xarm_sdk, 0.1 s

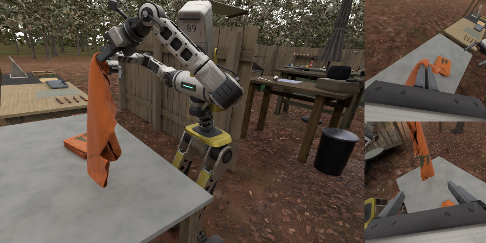R 421 -267 1176, 31 81 -50, 93 -36 0, 110. L 538 90 1300, 49 -66 -57, -81 -59 0, 4. Base. Camera 733 772 1347, -57 -74 -35, -80 60 6
right.set_servo_cartesian([421.3, -267.3, 1176.0, 179.6, -60.0, 69.3])
right.set_gripper_position(850)
left.set_servo_cartesian([537.9, 89.9, 1300.2, -179.9, -55.1, -53.9])
left.set_gripper_position(28)
base.move(0.0, 0.0, 0.0)

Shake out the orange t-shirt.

right.set_servo_cartesian([421.2, -267.3, 1176.1, 179.6, -60.0, 69.3])
left.set_servo_cartesian([551.2, 92.7, 1292.2, -179.9, -55.1, -50.4])
left.set_gripper_position(42)
